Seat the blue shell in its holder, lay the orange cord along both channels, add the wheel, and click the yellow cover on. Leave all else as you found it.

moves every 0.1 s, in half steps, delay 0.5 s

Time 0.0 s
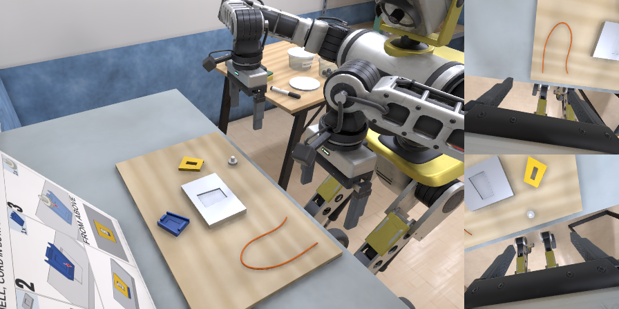C537 R505607433500600500456500590110e499562504 L539606357500600500456500590110e600563321

hold
B505500501
B518500502
B533500504
B539500505
B534500504
B519500502
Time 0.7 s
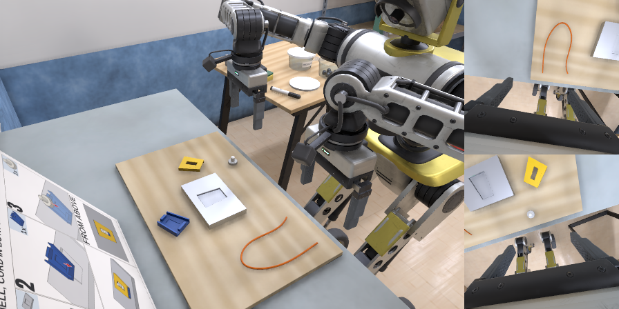C537 R505607433500600500456500590110e499562504 L539606357500600500456500590110e600563321

hold
hold
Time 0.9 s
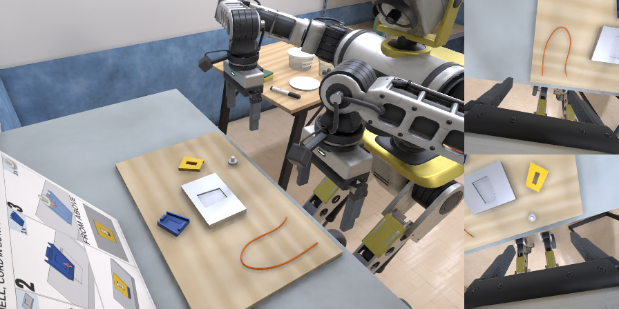C537 R501607430500600500456500590110e496562502 L535606355500600500456500590110e598563319

hold
hold
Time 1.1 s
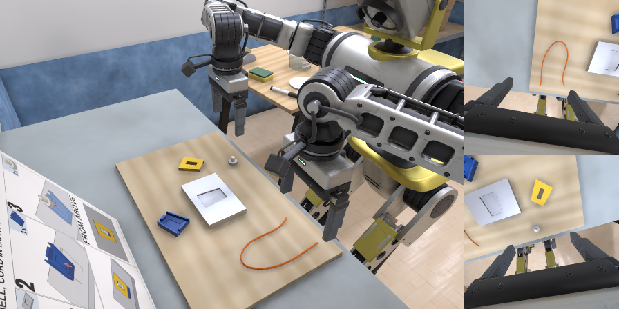C537 R493608425500600500455500589110e488562497 L527606350500600500455500589110e591563315

hold
R503516511500498500500 L476506509500492500460
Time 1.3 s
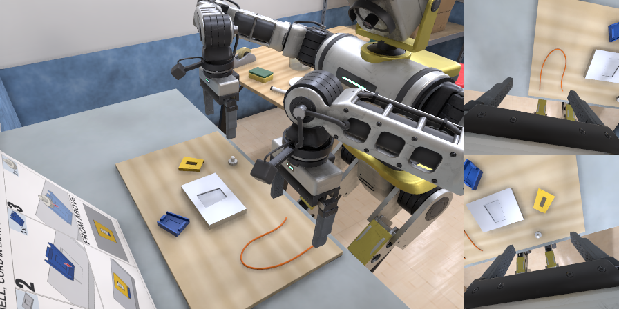C537 R490608423500600500455500589110e483562495 L524607348500600500455500589110e587563313

R503536522500494500500 L448514519500484500460
R502550532500492500500 L423522530500480500470
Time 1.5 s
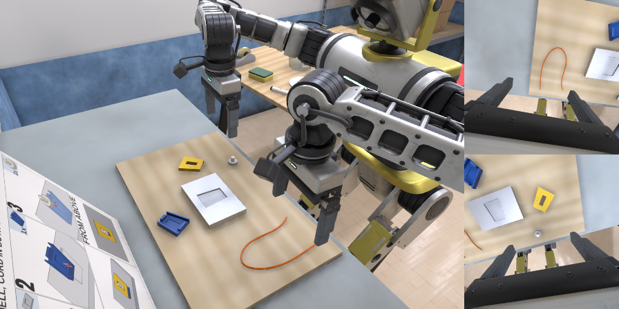C537 R491607424500600500455500589110e483562495 L525606349500600500455500589110e587563313

R504552533500492500500 L412526533500476500500
R503544528500492500500 L407528535500474500500
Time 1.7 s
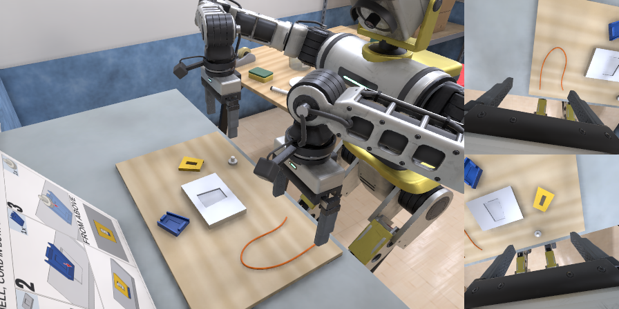C537 R491607424500600500455500589110e483562495 L525606349500600500455500589110e587563313

R504530520 L407526535499472502500
R503514509500498500500 L407526535499472502500e421502556
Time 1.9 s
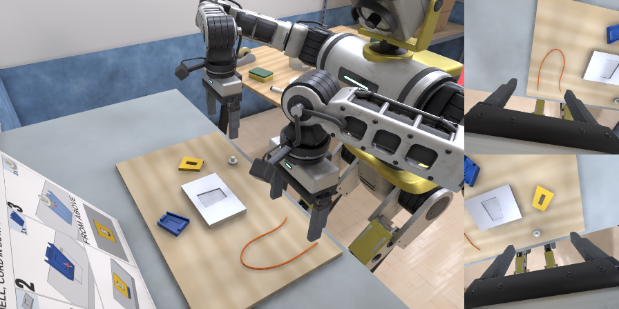C537 R491609425500600500454500589110e483563496 L524607350500600500452500588095e585562314

L405526535499472502500
R500500500 L404526536499472502500
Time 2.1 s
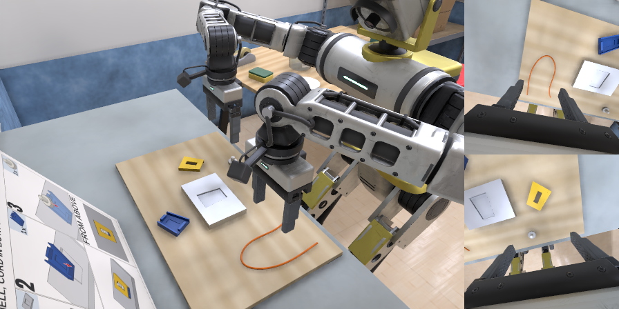C537 R491615429500600500451500587110e483566499 L513610354500600500444500583065e577562317

L407526535499474502500
L409526534499474502500
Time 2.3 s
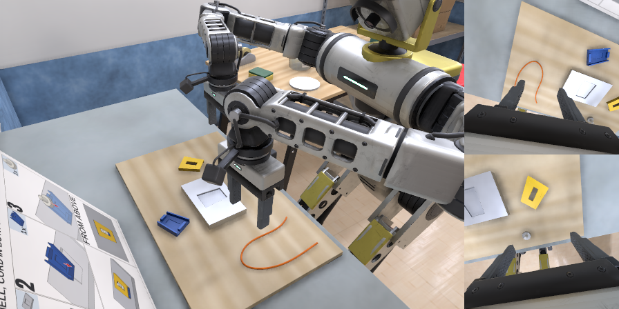C537 R492620432500600500448500586110e484569503 L503613357501600500436500577065e568563321

L417524530499476502500
L441524521499484502500
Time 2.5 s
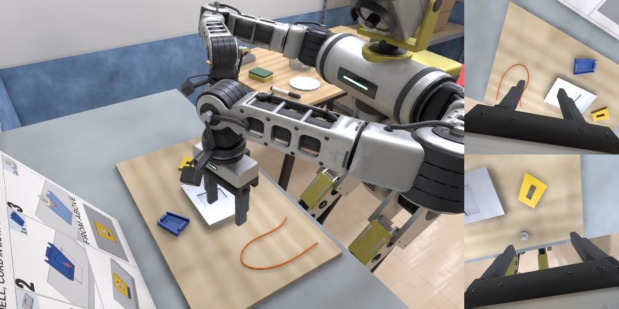C537 R492621433500600500448500585110e484570504 L492616361501600500428501569065e559563327

L469522511499492502500
L487512502499496502500
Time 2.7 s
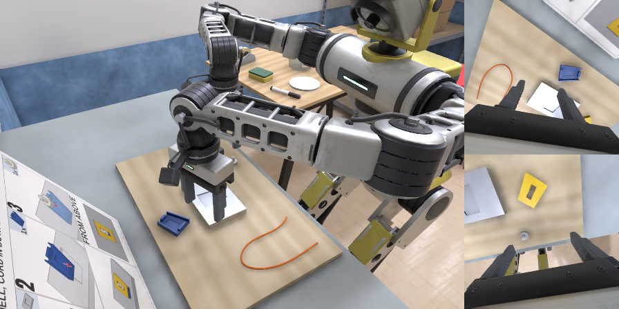C537 R492621433500600500448500585110e484570504 L482619365501600500421501562065e550565335

L496504501
hold
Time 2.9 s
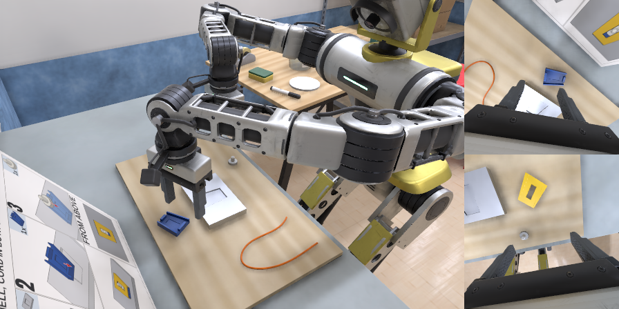C537 R492621433500600500448500585110e484570504 L472621369501600500416501554065e543567344

hold
hold
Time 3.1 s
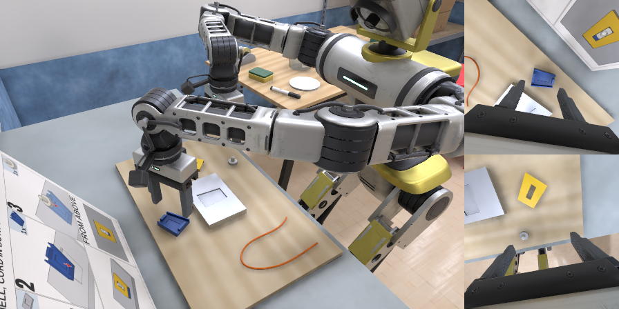C537 R492621433500600500448500585110e484570504 L468623371501600500413501550065e537570353

hold
hold
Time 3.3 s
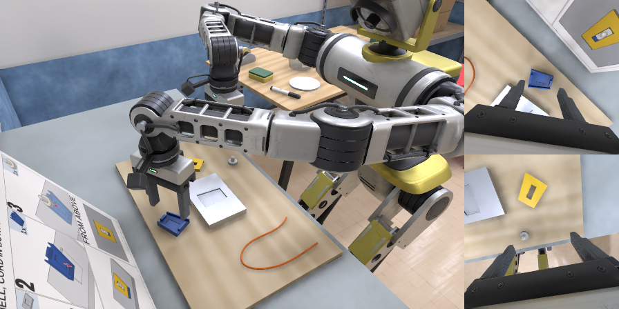C537 R492621433500600500448500585110e484570504 L466625371500600500412500548065e536571355

L501518496
L504538495
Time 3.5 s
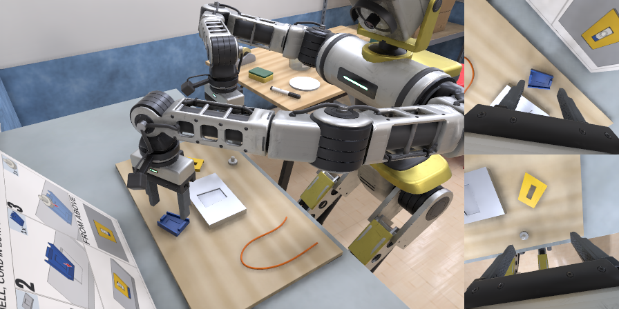C537 R492621433500600500448500585110e484570504 L466625371500600500413500548065e536571355

L503546497
L501538498e501514496
L501522498e501504498
hold
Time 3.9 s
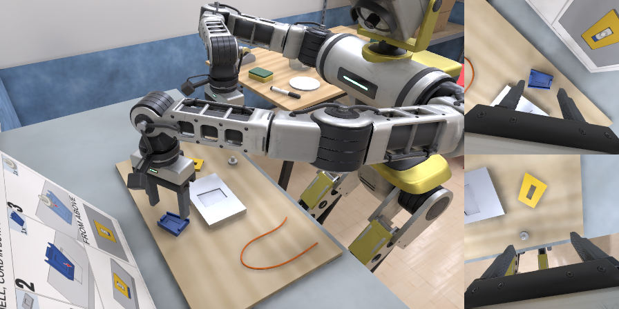C537 R492621433500600500448500585110e484570504 L466625371500600500413500548065e536571355

L500500500
hold
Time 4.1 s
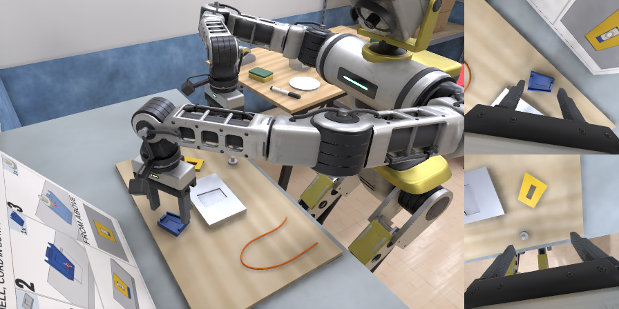C537 R492621433500600500448500585110e484570504 L467629370500600500413500548065e537573353

L500500500502500501460
L500500500502500501460
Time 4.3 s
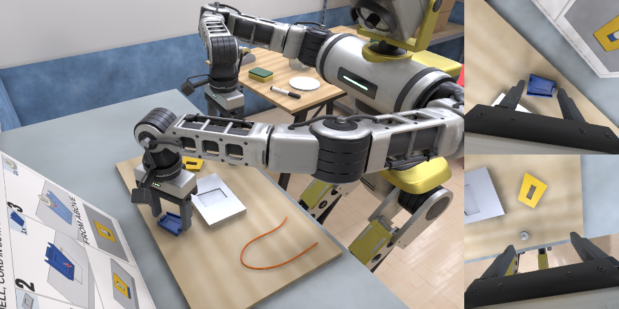C537 R492621433500600500448500585110e484570504 L467632370500600500413500548065e537575353

L500500500500500500460
L499500502500500500490
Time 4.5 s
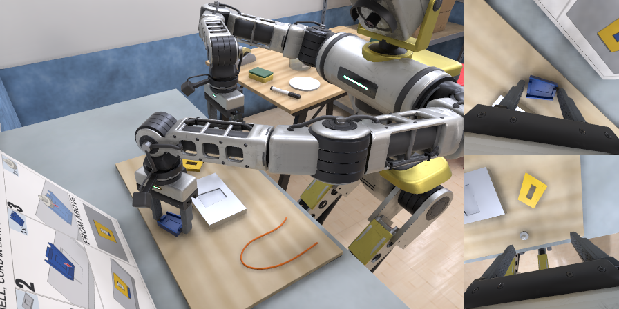C537 R492621433500600500448500585110e484570504 L467634370500600500413500548065e537575353

L500496500500500500490
L500474500500500500490
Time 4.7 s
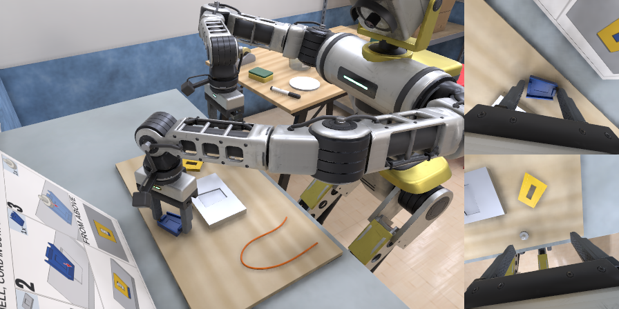C537 R492621433500600500448500585110e484570504 L467634370500600500413500548065e537575353

L501452503500506500500
L511456510500534500500
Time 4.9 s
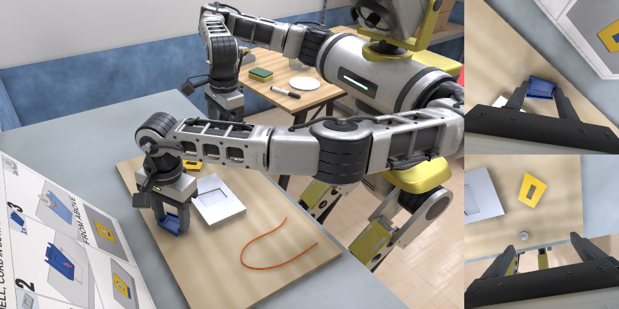C537 R492621433500600500448500585110e484570504 L467634370500600500412499548053e537575353

L523476520500566500500
L528492524501584498500e512488481
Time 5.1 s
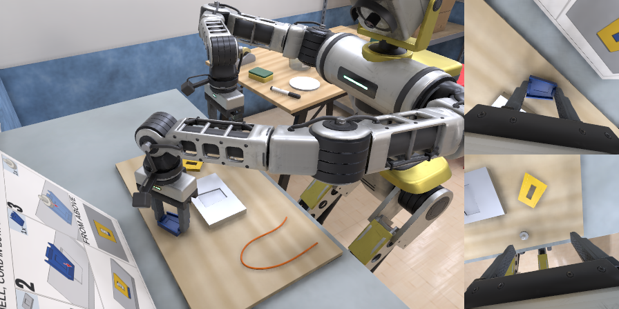C537 R492621433500600500448500585110e484570504 L467634370500600500413500548053e537575353

L529496526499590497500
L531498529500594500500
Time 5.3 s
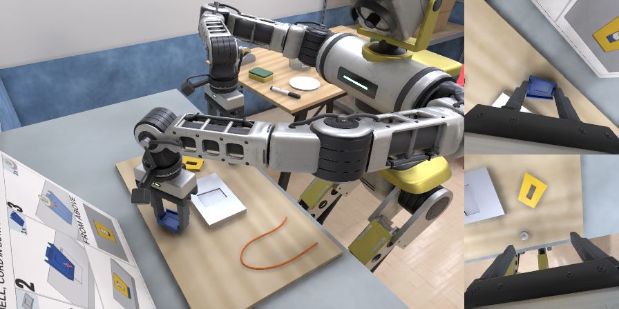C537 R492621433500600500448500585110e484570504 L467630370499600500413499549053e537574353

L531500527500594500500
L531502527501594498500e509498486
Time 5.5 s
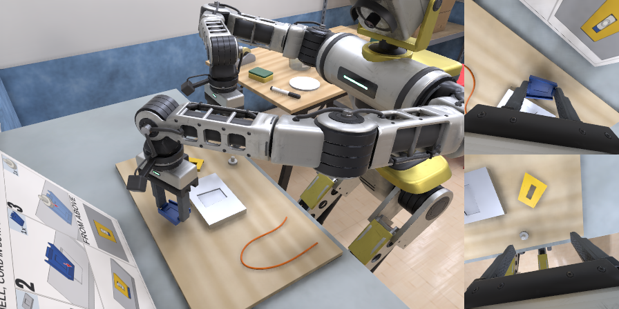C537 R492621433500600500448500585110e484570504 L468626372499600500423499563053e538572352

L529500526501594498500e507494490
L529500526500594500500
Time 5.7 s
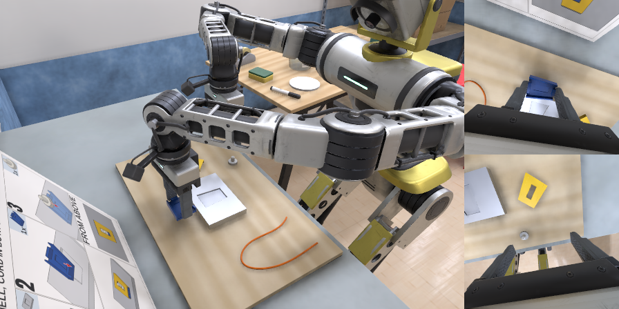C537 R492621432500600500448500585110e484570504 L471626374500600500440500580053e539571350

L531500529500592500500
L529502526500588500500
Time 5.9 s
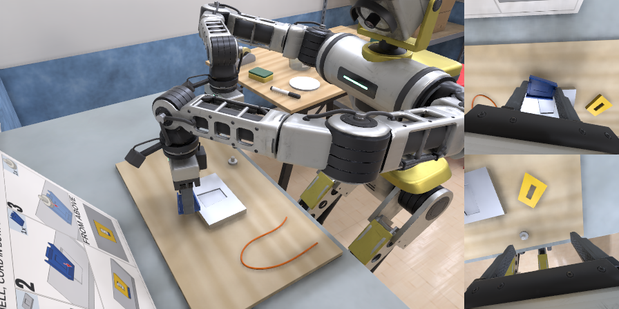C537 R492621433500600500448500585110e484570504 L475625378500600500481500598053e540570348

L526504523500580500500
L517514514501552498500
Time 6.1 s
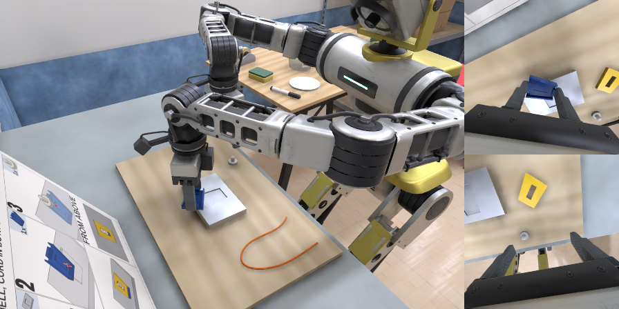C537 R492621433500600500448500585110e484570504 L478626381500600500516500599053e541570346

L506522506501522498500e501508498
L501518503500506500500e500502500
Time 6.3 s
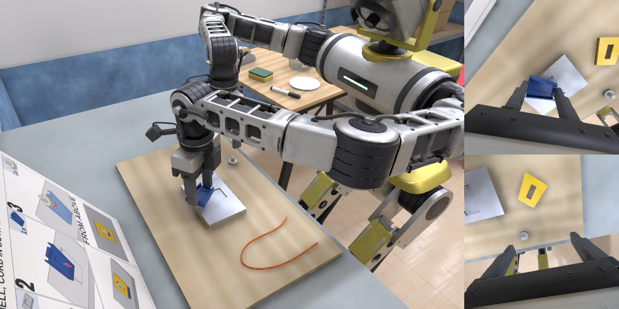C537 R492621433500600500448500585110e484570504 L482626384500600500550500587053e542570345

hold
hold
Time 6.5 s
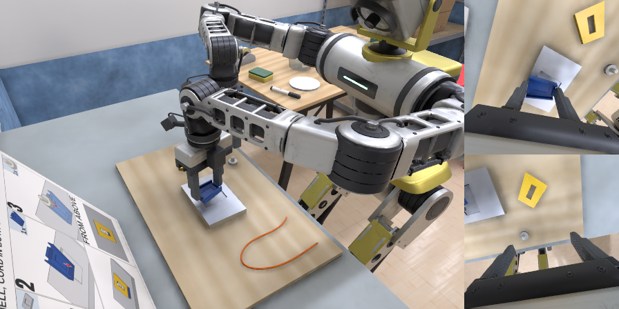C537 R492621433500600500448500585110e484570504 L485626386500600500575500566053e542571343

hold
hold
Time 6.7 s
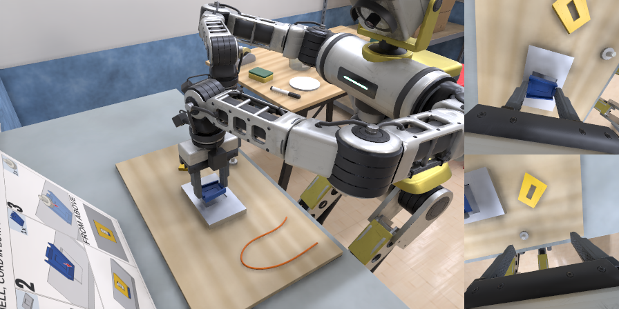C537 R492621433500600500448500585110e484570504 L486627388500600500584500555053e543572343

hold
hold
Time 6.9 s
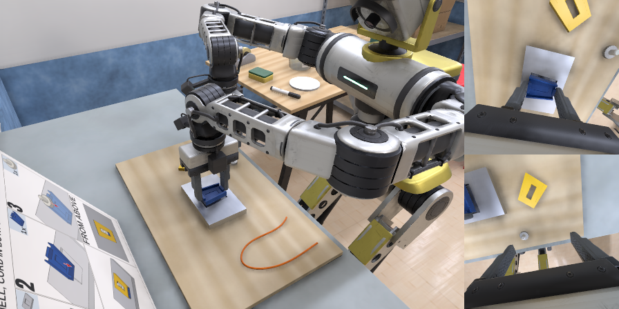C537 R492621433500600500448500585110e484570504 L486629388500600500585500552053e543572343

L499508502
L501514504
L501518503
L500514500
hold
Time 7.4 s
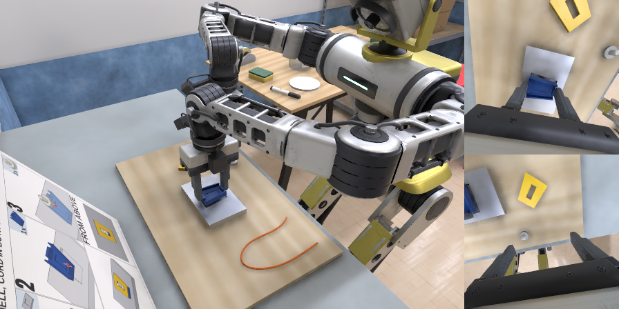C537 R492621433500600500448500585110e484570504 L486629388500600500585500553053e543572343

L500502500
hold
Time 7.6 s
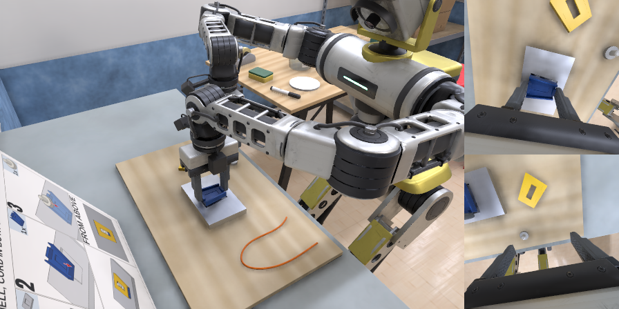C537 R492621433500600500448500585110e484570504 L486630388500600500585500553053e542573343

hold
R500500500500500500493 L500502500500500500512
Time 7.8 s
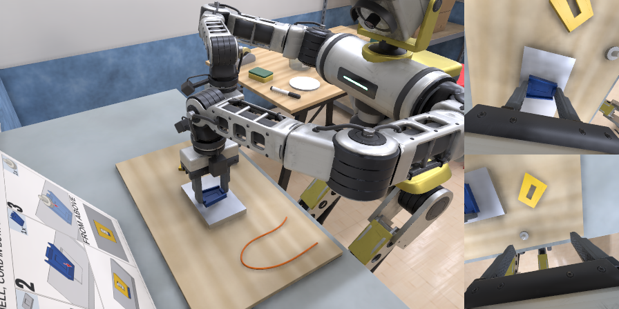C537 R492621433500600500448500585110e484570504 L486631388500600500585500553053e542574343

hold
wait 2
L500496500
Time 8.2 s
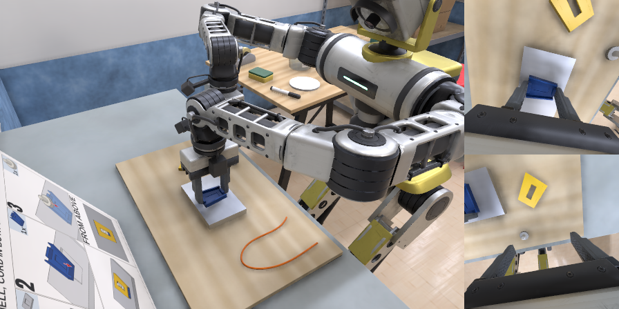C537 R492621433500600500448500585110e484570504 L486632388500600500585500553053e542574343

L501474498500498500500
L502454494500490500500
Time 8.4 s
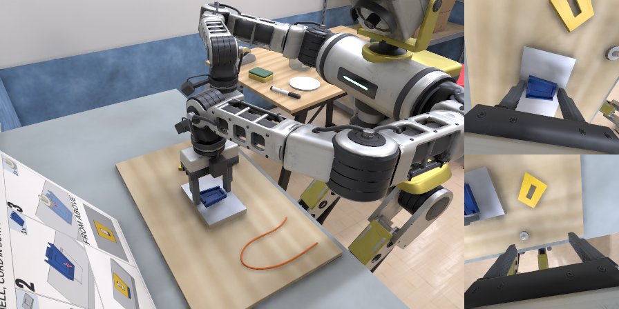C537 R492621433500600500448500585103e484570504 L486632388500600500585500553065e542574343

L506462481500458500500
L512484468500426500500e521482475
L515496461500410500500e527484469
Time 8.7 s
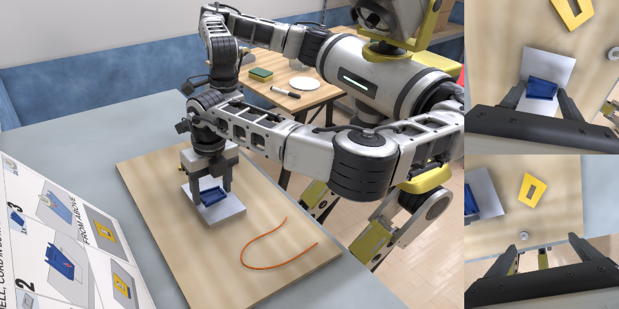C537 R492621433500600500448500585103e484570504 L486632388500600500585500553065e542574343

L518498457500406500500
L518500457500404500500
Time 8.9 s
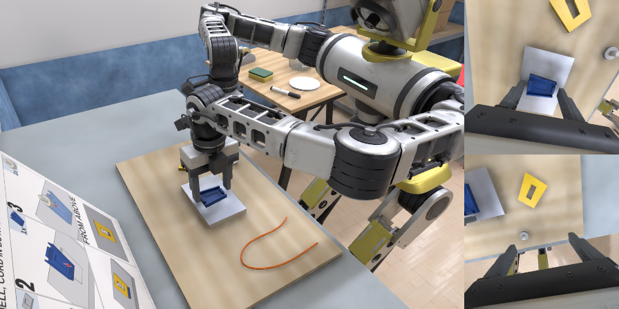C537 R492621433500600500448500585103e484570504 L486628388500600500584500554065e542573343

R501500496 L516500457500402500500
R514500477 L515500459500402500500e528490473
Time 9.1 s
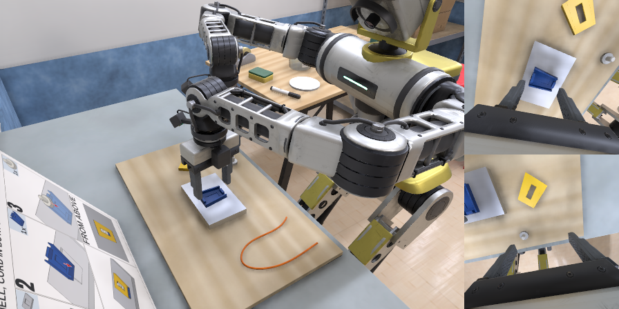C537 R492621433500600500448500585103e484570504 L487625385500600500572500570065e544571342

R529502450500498500500 L517500459500404500500e526484477
R540504427 L518500457500404500500
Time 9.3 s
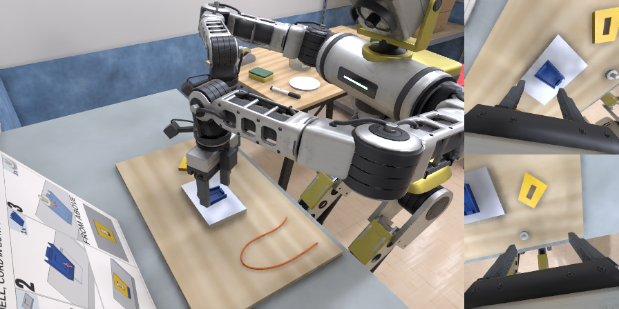C537 R492621433500600500448500585103e484570504 L489625381500600500543500590065e546569339

R548506415500498500500e490486402 L518500457500402500500
R552506410500496500500 L518500457500402500500
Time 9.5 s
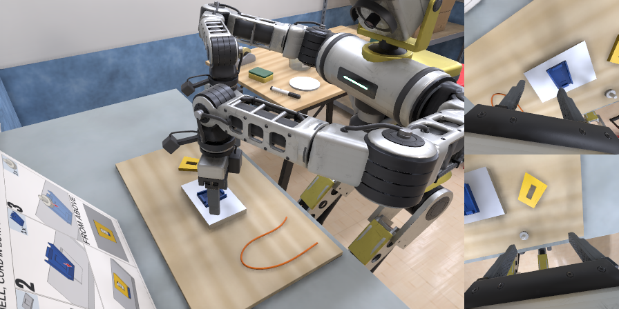C537 R492621432500600500448500585103e484570504 L491625376500600500508500600065e549569335

R552504410 L517500459500404500500
R552506410498498499500 L515500459502404501500e527490481
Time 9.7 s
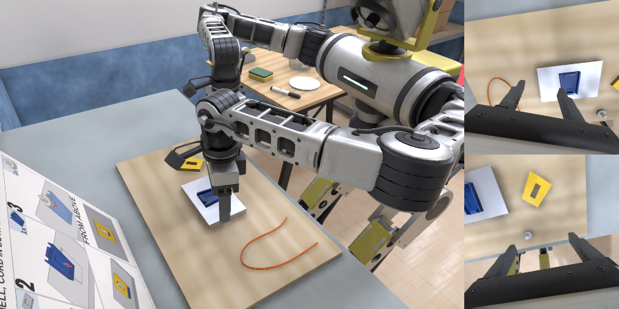C537 R494621429500600500448500585103e483570502 L493625372499600500472500596065e552568332

R554506410498498499500 L516500457502404501500
R554504410500496500500 L518500457501404498500
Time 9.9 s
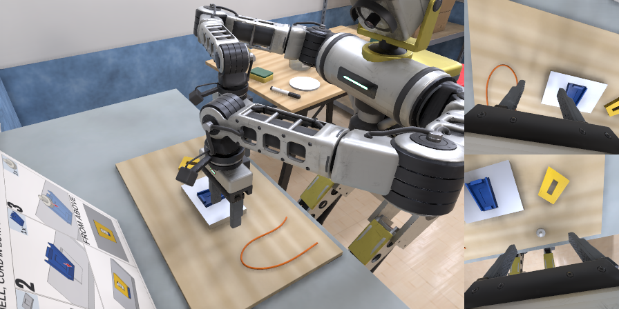C537 R498621423500600500447500585103e481569493 L494625368499600500447500585065e555566329

R553504408 L517500459501404498500
R553506408498496499500 L517500461500406500500
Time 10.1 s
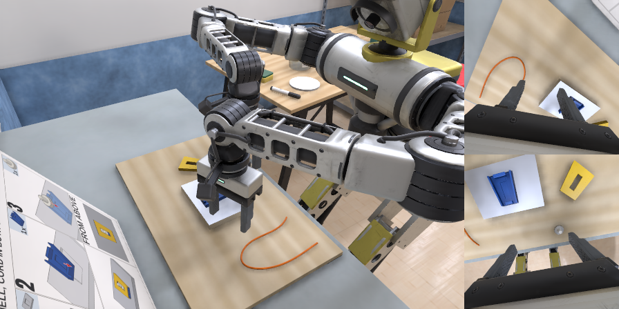C537 R505622410500600501446499584103e481567481 L497625363499600500414500552065e558566327

R552506410 L516502463500416500500e525492487
R551504413 L510512476500446500500
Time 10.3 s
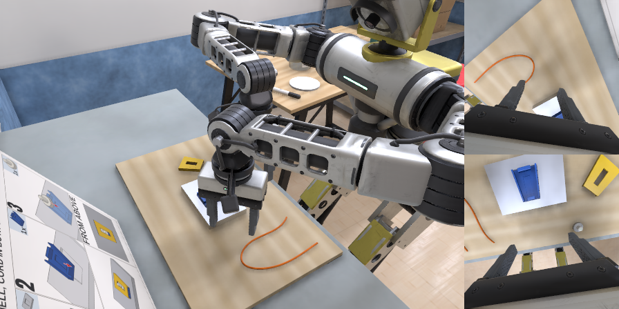C537 R511623401500600500446500584103e482567470 L499625358499600500402499518065e562565325

R546506422498498499500 L504520489500476500500
R529516448 L501516496500492500500
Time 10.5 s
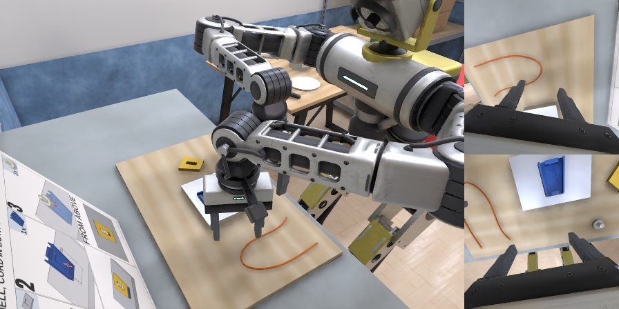C537 R517623391500600501444499583103e485567458 L501625353500600500402500482065e565565323

R512522476497498501500
R501514492
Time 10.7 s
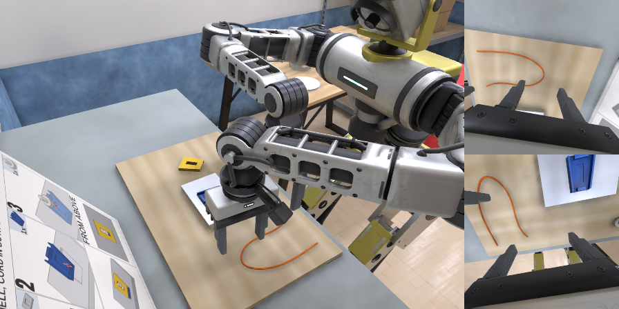C537 R522624381500600501443500582103e490568448 L502625349500600500414500449065e568565321

hold
R500502500500500500500
